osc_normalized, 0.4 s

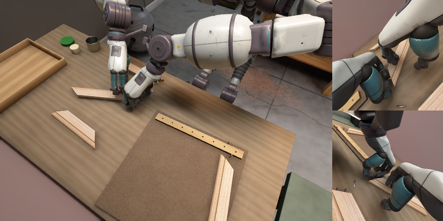R 725 -251 37, 10 5 -99, 89 45 12, 53, tips 21 21 153, 30 94 155, 5 95 155. L 737 -165 7, -11 -5 -99, -96 27 9, 3, tips 24 -41 133, 26 -76 135, 9 -54 92. Base. Camera 1097 162 640, -49 -28 -83, -53 85 3

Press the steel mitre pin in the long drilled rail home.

[0.000, 0.000, 0.000, 0.000, 0.000, 0.000, 0.12, 0.000, 0.000, 0.000, -0.005, 0.006, 0.003, 0.000, 0.000, 0.000, -0.025, 0.084, -0.035, 0.003, 0.006, 0.000, 0.94, 0.000, 0.000, 0.000, 0.000, 0.000, 0.000, 0.000, 0.000, 0.000, 0.000, 0.000, 0.000]
